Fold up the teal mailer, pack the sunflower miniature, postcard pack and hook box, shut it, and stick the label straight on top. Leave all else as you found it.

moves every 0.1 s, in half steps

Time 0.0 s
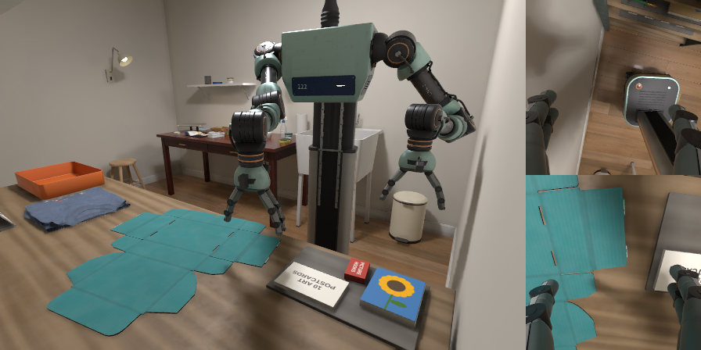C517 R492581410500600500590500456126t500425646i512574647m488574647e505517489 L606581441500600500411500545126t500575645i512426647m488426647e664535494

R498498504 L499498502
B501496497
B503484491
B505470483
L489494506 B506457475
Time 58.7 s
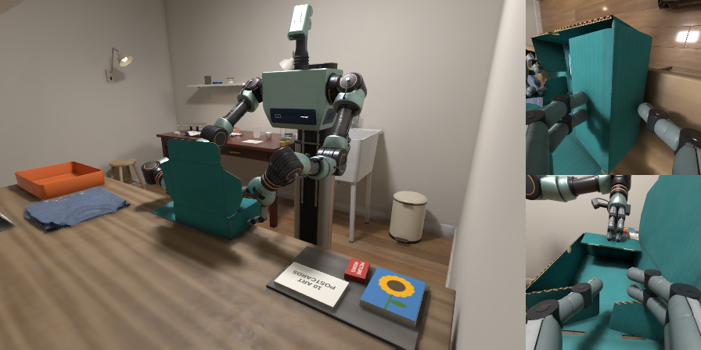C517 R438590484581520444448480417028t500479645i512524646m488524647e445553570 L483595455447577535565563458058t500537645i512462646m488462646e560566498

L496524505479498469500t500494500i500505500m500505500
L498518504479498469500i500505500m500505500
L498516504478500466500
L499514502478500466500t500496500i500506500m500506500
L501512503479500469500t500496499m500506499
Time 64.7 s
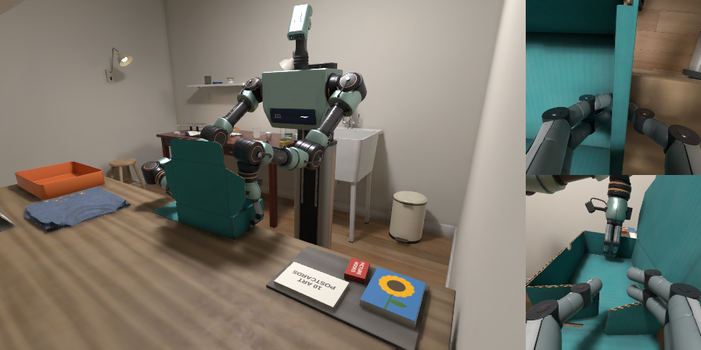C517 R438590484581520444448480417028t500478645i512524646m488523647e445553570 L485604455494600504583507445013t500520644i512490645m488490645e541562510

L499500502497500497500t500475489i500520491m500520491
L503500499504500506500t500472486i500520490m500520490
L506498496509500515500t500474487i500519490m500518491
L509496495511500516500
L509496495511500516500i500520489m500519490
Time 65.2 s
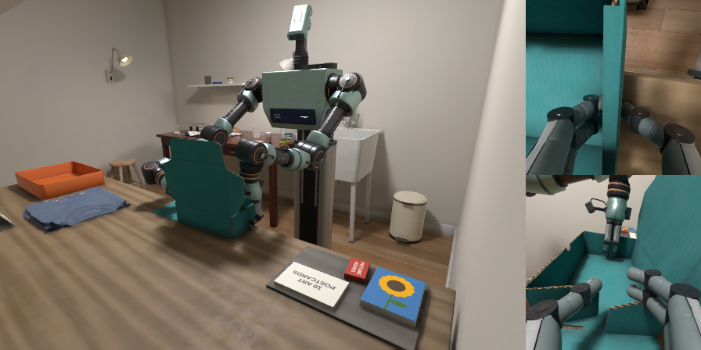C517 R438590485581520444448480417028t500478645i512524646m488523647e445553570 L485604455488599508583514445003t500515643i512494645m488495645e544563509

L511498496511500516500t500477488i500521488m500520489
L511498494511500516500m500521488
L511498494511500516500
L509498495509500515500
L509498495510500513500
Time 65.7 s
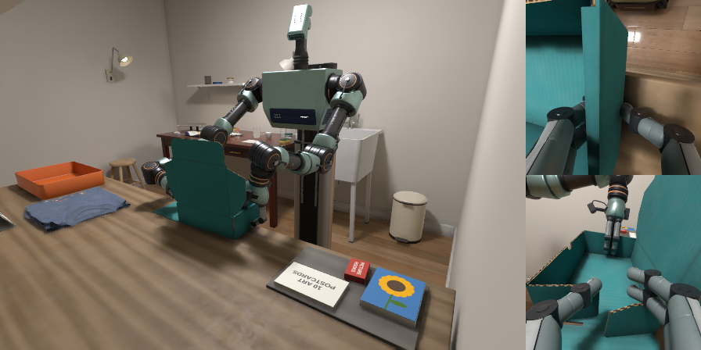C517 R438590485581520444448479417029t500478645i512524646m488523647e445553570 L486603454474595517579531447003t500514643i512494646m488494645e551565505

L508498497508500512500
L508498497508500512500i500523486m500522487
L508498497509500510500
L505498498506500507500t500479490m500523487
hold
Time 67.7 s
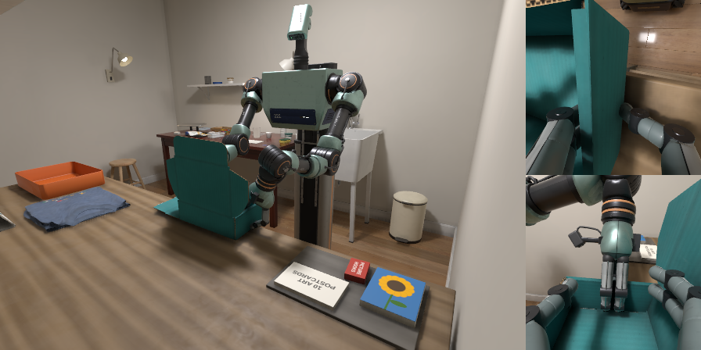C517 R479581459582524448449489415084t500449646i512550647m488550647e470561560 L487603454465591523576542450003t500514643i512494646m488494646e555566502

R550522472
R531530483
R516528494
R504526500
R501524503 Lt500482492i500523486m500523486
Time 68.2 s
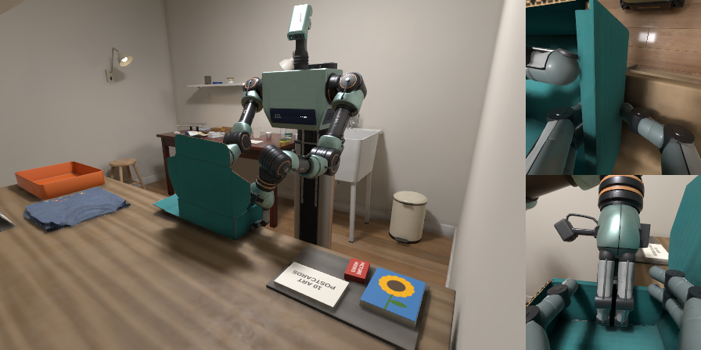C517 R486587455582522448449488415084t500448646i512550647m488549647e473558556 L487603454465591523576542450003t500514643i512494646m488494646e555566502

R499524506504502502500 Lt500485494i500520488m500520488
Lt500487495i500518489m500518489
R498522505m500502500 Lt500489496i500517490m500517490
Lt500490497i500516491m500516491
Lt500491497i500515492m500515491
Lt500493498i500511494m500511494
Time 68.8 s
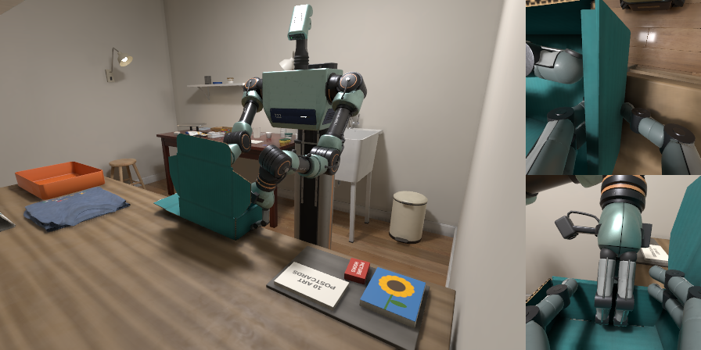C517 R486588455582522447449485415084t500448646i512550647m488549647e472558556 L487603454465591523576542450004t500516644i512494645m488494646e555566502

Rm500503500 Lt500497499i500504498m500504498
Lt500501500i500499500m500499500
Lt500502500i500498500m500498500
Rm500504500 Lt500502500i500497500m500497500
Rm500505500 Lt500502500i500496500m500496500
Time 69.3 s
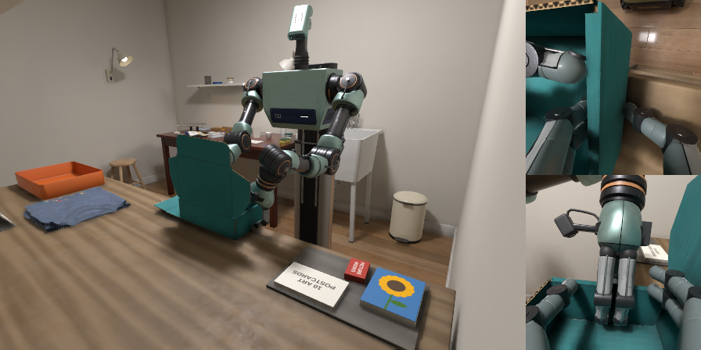C517 R486588456582522447449485415084t500448646i512550647m488549647e472558556 L487603454465591523576542450010t500519644i512492646m488492646e555566502

hold
Lt500502499
Rm500505500 Lt500501499
Lt500501500i500495500m500495500
Rm500506500 Lt500500501i500493500m500493500
Lt500498502i500493501
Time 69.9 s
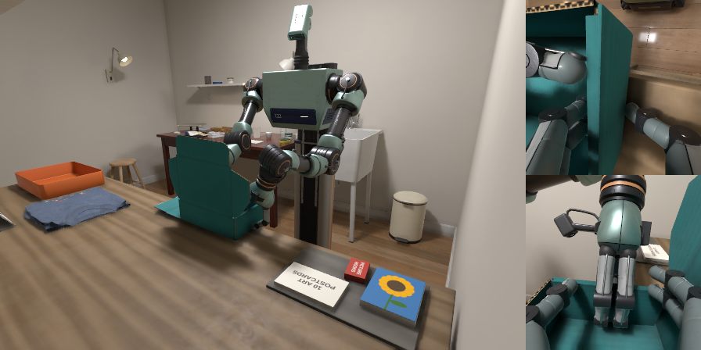C517 R485588456582523447449486415084t500448646i512550647m488549646e472558556 L487603454465591523576542450018t500521644i512486646m488486646e555566502

R498514504t500505500i500497500m500498500 L501496498m500495501
R495492507t500512500i500489500m500488500 L499474502499498497500t500499501
R486468511t500512500i500489500 L498450505t500505500i500494500m500494500
R472448525t500509500i500489500m500488500 L499440506504500506500t500508500i500492500m500492500
R455450542503504499500t500505500i500495500m500495500 L504442506511500516500
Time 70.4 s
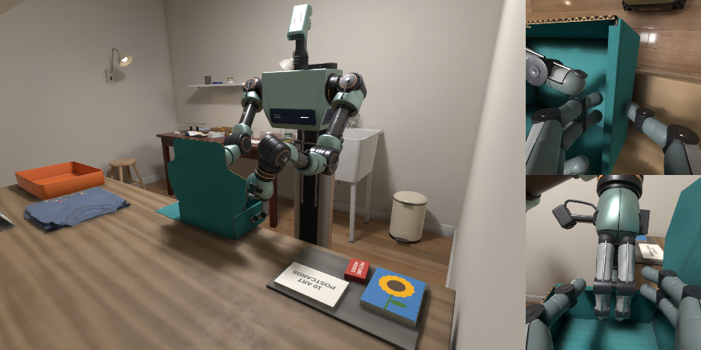C517 R482583458582524448449489415062t500460646i512540647m488539646e473561558 L487595454464590524576543451028t500524645i512478647m488478646e554565501

R438470556501506498500t500503500i500495500m500495500 L505448502514496517500
R426492563501508498500t500504500i500495500m500496500 L502458501518490514500t500501500
R415500568501508498500t500505499i500496499m500496500 L497468501524482506500
R415500569501508498500t500518496i500486497m500487498 L497478503529474498500
R420500567501508498500t500504499i500496499m500497499 L496486505529470493500
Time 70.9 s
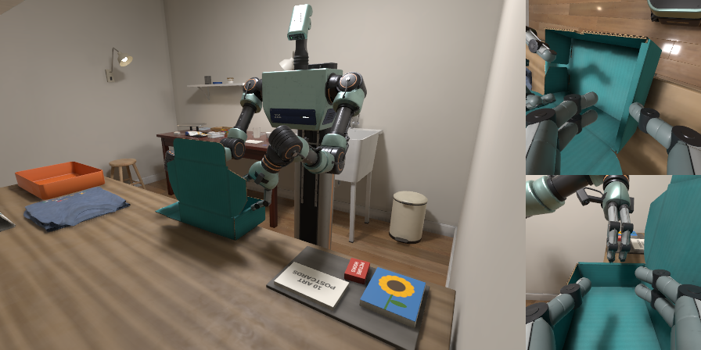C517 R461579474578524442442491419047t500468645i512532646m488532646e463567572 L487584455452581534577557471036t500527646i512474647m488474647e559564495

R417500568501508498500t500498501i500501501m500501501 L498490504527470492500
R418500567499508497500m500505501 L498490504527470492500
R417500568498510499500i500504501m500504501 L498490504528470491500
R424506573497512503500 L497490503528470491500
R436512576494512508500 L498490504528470491500
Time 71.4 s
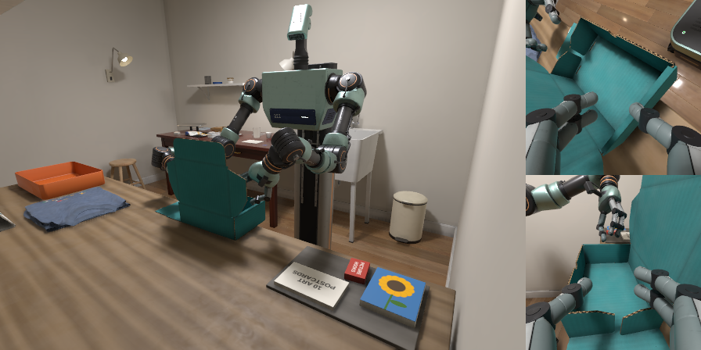C517 R438580493572524434435490425049t500466646i512532647m488533647e451569589 L485582455448575541584553510036t500527646i512474647m488474647e560562493

R467530584484518517500 L498490504530470491500
R502546589473524527500 L498490505527470492500
R526554590468526532500 L499488506527470492500
R531550584471524531500 L500490504526472492500
R520534553482516521500 L502494501518482495500
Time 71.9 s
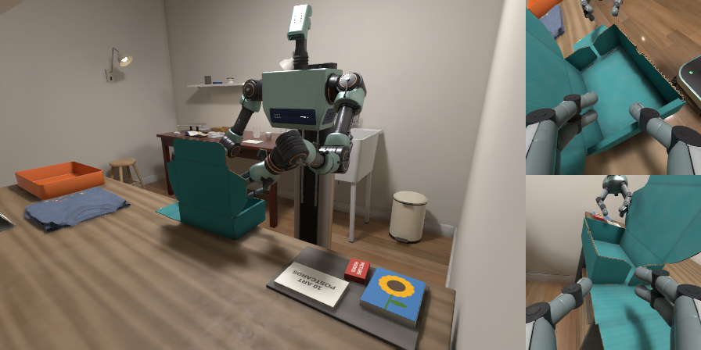C517 R436592516550522416427458446050t500466646i512533647m488533647e458575626 L484579456442568545580538546036t500527646i512474647m488474647e562563493

hold
R501502498
hold
hold
hold
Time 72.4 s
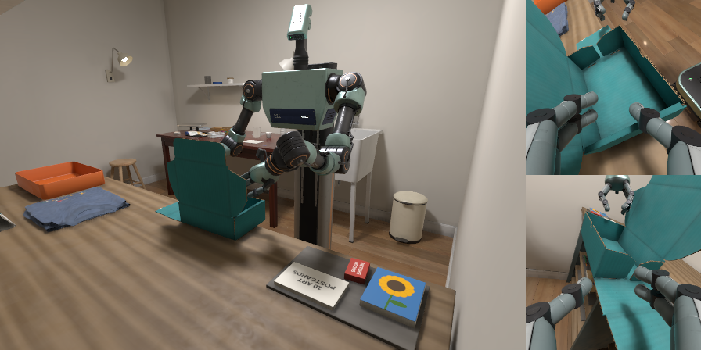C517 R437594517547521415427455448050t500466646i512533647m488533647e459575629 L484579456441567545579537549036t500527646i512474647m488474647e562563492

R503496503 L503496503
R503496503 L505496504
hold
R502498501497500501500 L504498502
hold
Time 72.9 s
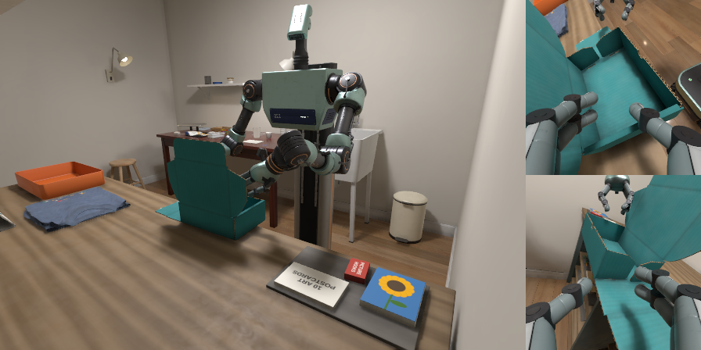C517 R437593518547521414427454449050t500466646i512533647m488533647e459575630 L485578457441567545579537549036t500527646i512474647m488474647e563563493

R502498501500500500500
L502500501501498498500
L495508507512488488500
L485516513523476477500
L477526518526468470500
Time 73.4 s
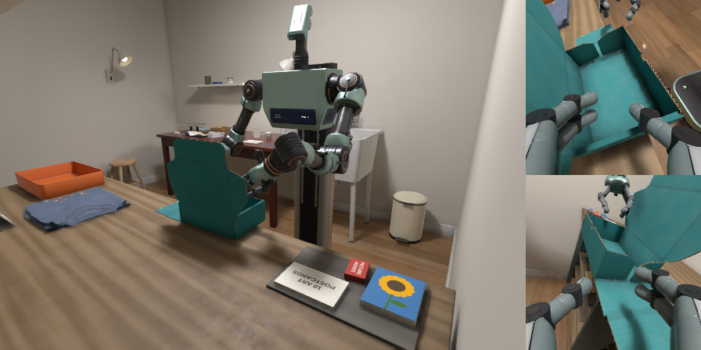C517 R437593518547521414427454449050t500466646i512533647m488533647e459575630 L483581458443568546577525559036t500527646i512474647m488474647e561563494

R505502504 L474534519521468468500
R528526517494508508500 L471542522506474472500
R550554531487518520500 L470548524490482478500
R537570534479522532500 L476550524481488483500
R509578528475524541500 L480550520479492488500
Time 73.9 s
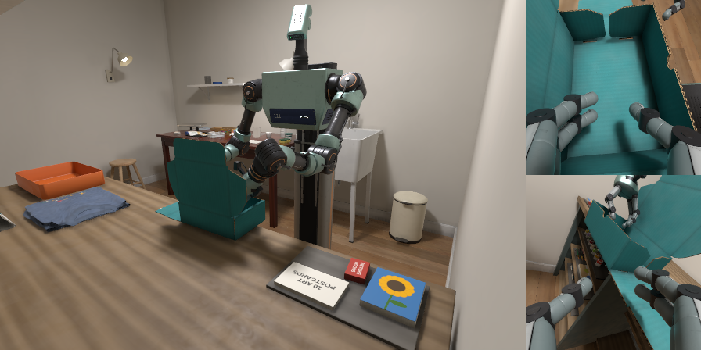C517 R443604523535518408430440461050t500466646i512533647m488533647e470576639 L475593463451580536565506575036t500527646i512474647m488474647e552565503

R490578522474524543500 L487542510484496493500
R484574517473524541500 L494536504
R473566508477522538500 L499532502
R459544493483514528500 L504530502
R448520484491508520500 L504526500
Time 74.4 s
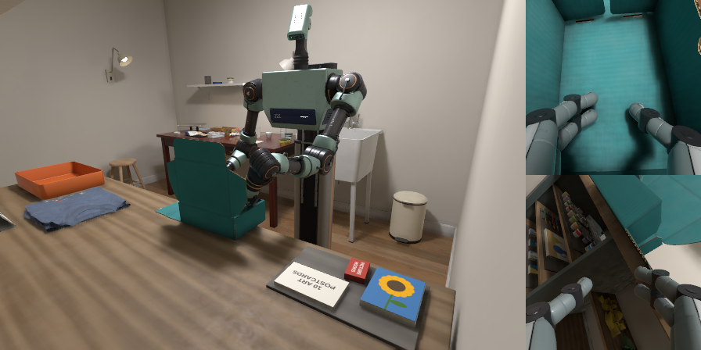C517 R436622525512505401450414490050t500466646i512533647m488533647e477580633 L473604465453583529564510576036t500527646i512474647m488474646e551567508

R444496479495502515500
R453474482498498519500
R471452487499494528500 L502512501m500500501
R486440492498490534500
R494440493496488533500
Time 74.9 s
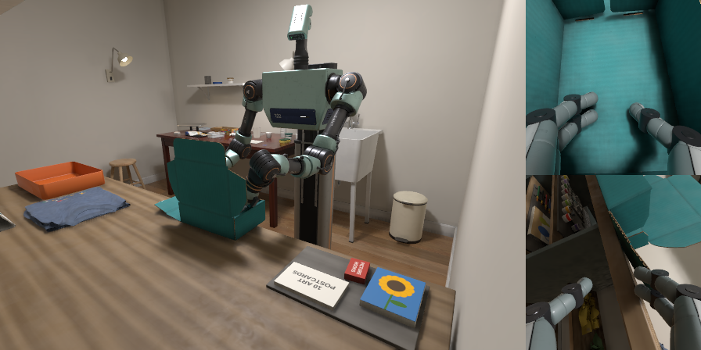C517 R426614521514504401472404492049t500466646i512532647m488533647e469579630 L473604464453583529564510576036t500528645i512474647m488474646e551567508

R498442486497484531500
R503444479498480530500i500503500
R503448473499474526500t500499500i500504500m500501500
R504452467502470521500i500505501
R502458461506468516500t500498500i500507501 Lm500500502
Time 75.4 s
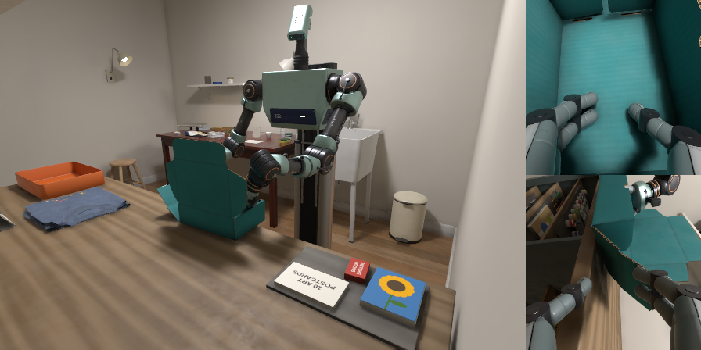C517 R426599516534508406499400491049t500466646i512531646m488533647e460576626 L473604464453583528564511576036t500527645i512474647m488474646e551567508

R503462458510466511500i500507501m500501500 Lt500500501
R505466454511466509500t500498500i500507500m500502500
R508470453512466507500 Lt500500501
R508474453514466508500t500498500i500506500m500502500
R510476452515466511500 Lt500501500
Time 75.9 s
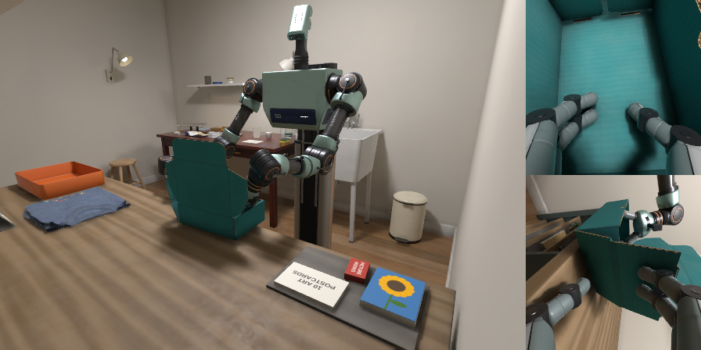C517 R428591504561521423513402483056t500464646i512537646m488535647e450571603 L473604464452583528564511576035t500526646i512474647m488474647e551568508

R514480454514468513500t500498500i500505500m500502500 Lm500499501
R519480452513468515500
R528486451514472517500t500498500i500509501m500502500
R537488451515478520500i500510502 Lm500499501
R542496455519486521500i500511502m500502500 Lt500502501
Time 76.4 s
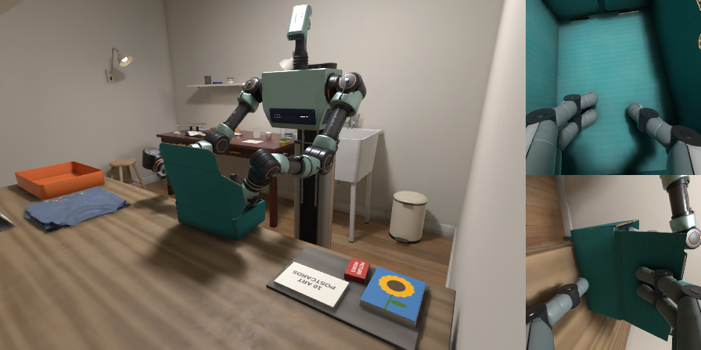C517 R433588494575538446531408478057t500461646i512535646m488536646e446561581 L473604464453584527564511576035t500526645i512474647m488474647e551568508

R542504464519494526500i500511502m500503500
R540512474520498529500 Lm500499501
R537518477521502531500 Lt500503501
R529524480521502531500
R522532486523502532500m500499500
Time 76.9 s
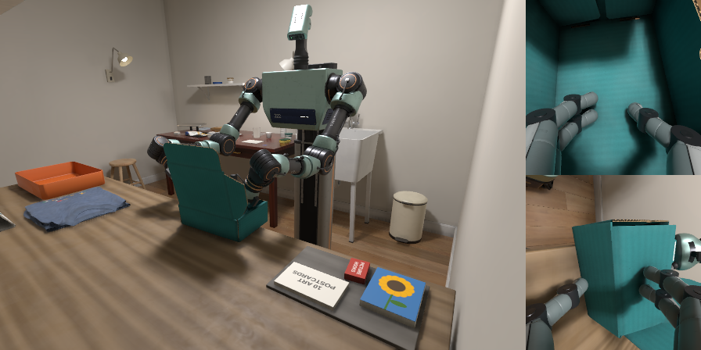C517 R441591487563565458554424463064t500461646i512545647m488539646e454563573 L473604464453584528564511576035t500526645i512474647m488474647e551568508

R515536491523502532500t500503500i500497500m500497501 Lt500504501
R510536493521500531500i500500499m500498500 L503512503501500498500
R506532496521500531500t500506499i500497499m500495500
R505526498522500534500t500506499i500497499m500494500
R505520498523500532500 Lt500505501
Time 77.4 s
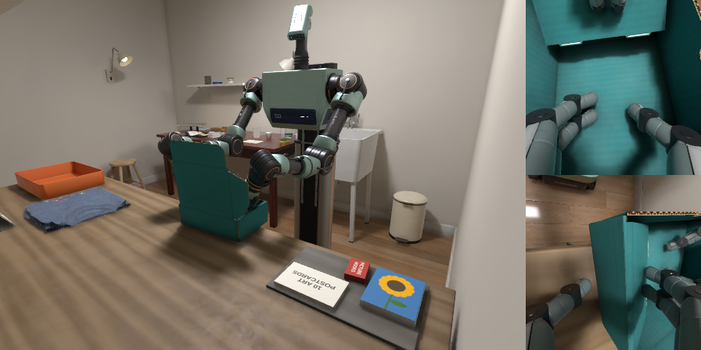C517 R443599486540588473573452451058t500466645i512543647m488540646e464563565 L473604464453584528564511576035t500526645i512474647m488474647e551568508

R504516500523500532500
R502516501523500532500t500503500i500496500m500492500
R502516501522502534500t500504500i500496500m500491500
R501514503519500530500t500505500i500495500m500491500 Lm500498501
R501512503515500524500t500506499i500495500m500490499 Lt500505501
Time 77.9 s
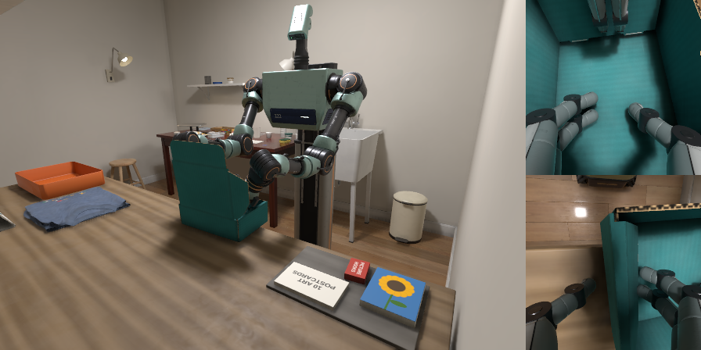C517 R443603486513599491582485445047t500471645i512538646m488534646e475561558 L473604464452584528564511576035t500526645i512474647m488475647e551568508

R499510502511500516500t500507499i500494500m500490499
R497506503t500507498i500493499m500490498
R497504503t500507499i500493499m500490499
Rt500507499i500493499m500488499
R497504503502502501500t500507499i500493499m500487498 Lt500506501m500497501
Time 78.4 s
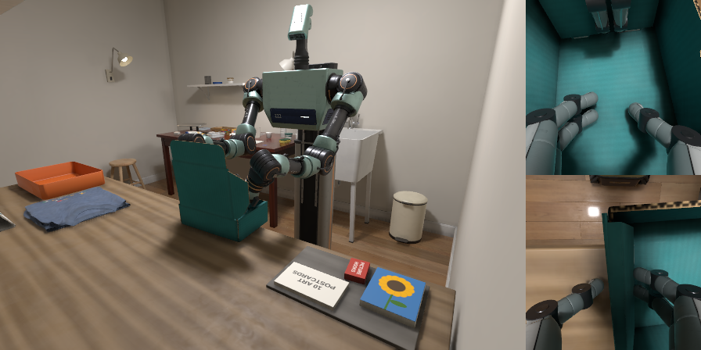C517 R443604486506600496583492445031t500481643i512530646m488529646e478560557 L473604464452583528564511576035t500526645i512474647m488475647e551568508

Rt500506499i500493499m500486498
Rt500506498i500492498m500485497
R493502506499500497500t500507498i500492499m500485497
R490502509496500494500t500507498i500491499m500484497
R487500510494500489500t500508497m500483496
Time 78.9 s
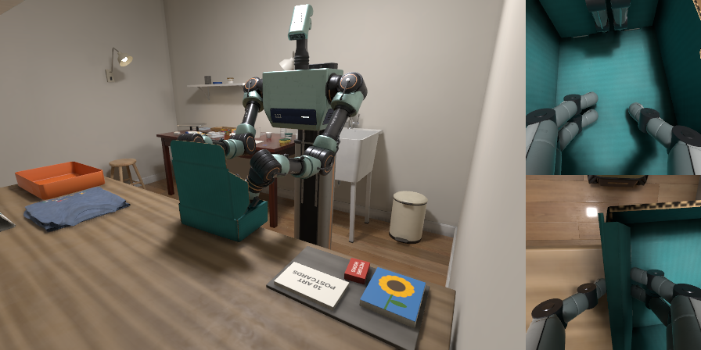C517 R443604486508599494583490445022t500487642i512527646m488526646e477561557 L473604464452583528564511576036t500527645i512474647m488474647e551568508

R484500511491502485500i500490497m500482495
R484500511489502484500t500508497i500489497m500481495
R486498511489500486500i500488496m500480494
R487498510489500486500t500508497i500488496m500479494 Lm500498500
R485496509489502484500i500487496
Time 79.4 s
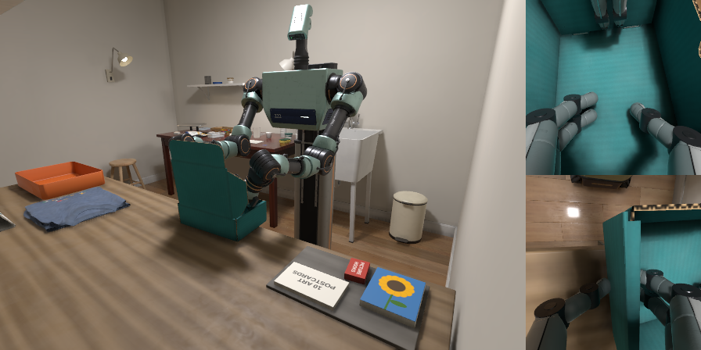C517 R441604487522596485580474446018t500490641i512525646m488525647e471563562 L473604464452583528564511576038t500528645i512474647m488473647e551568508

R488494508491502485500t500510496i500485496m500477493
R488494508490502487500t500510496i500485496m500477492 Lt500503501m500499500
R489494506490500489500t500511496i500486496m500478492 Lt500497499i500503499m500503499
R491492505490500489500t500512495i500487496m500479492 Lt500493499i500506499m500506499
R492492503493502490500t500511495i500488496m500481492 L506512501t500490497i500508498m500508498
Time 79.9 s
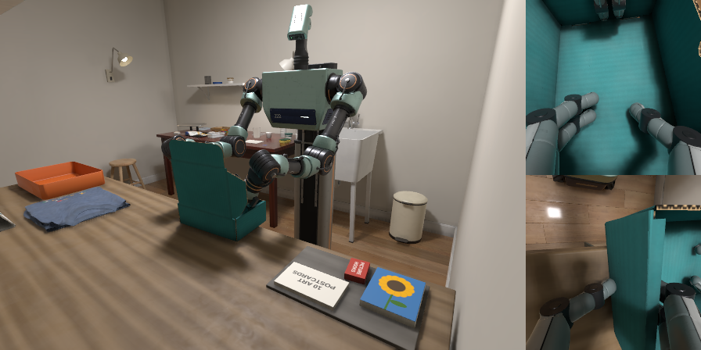C517 R440604488533592478576460449004t500495640i512517644m488516646e466564566 L473604465452583528564511576036t500527645i512476646m488472646e551568508

R492492503496502494500t500512494i500487496m500479492 Lm500509499
R495492502t500513494i500486495m500478491 Lt500495499i500502499m500507499
Rt500514493i500485494m500477490 Lt500507503i500493502m500499502
Lt500508503
Rt500515491i500484493m500476488 L502496505506500501500t500513502i500488502m500493502
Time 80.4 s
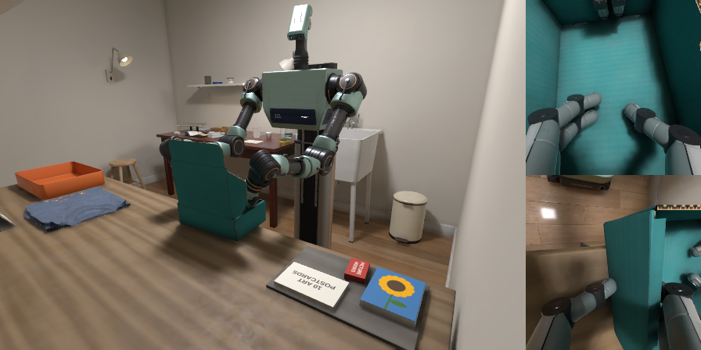C517 R440604488535591477575458449003t500495641i512516645m488516647e464564566 L473604464452583528564512576030t500522645i512476646m488474646e551568509

L493466510513498506500t500521501i500483500m500482501
Rt500517491i500483493m500475488 L478442514523498517500t500529500i500477500m500471500
L469440521534498528500t500521499i500480499m500479499
Rt500517490i500482492m500475487 L463452525539496535500t500511500i500487500m500489499
L459456528540496537500
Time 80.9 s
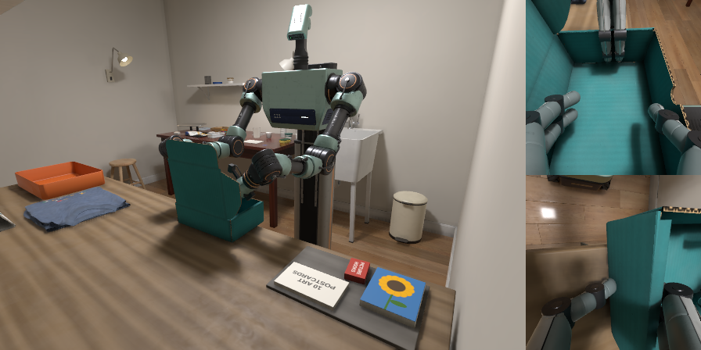C517 R439604489535591477575458449003t500495641i512516645m488515647e464564566 L466592469437564544561505579084t500551645i512452647m488449647e552566505

L456456531534498537500m500501500
L452460534524498535500
L446464537516496533500
L442466542510496533500
L454472534506498527500
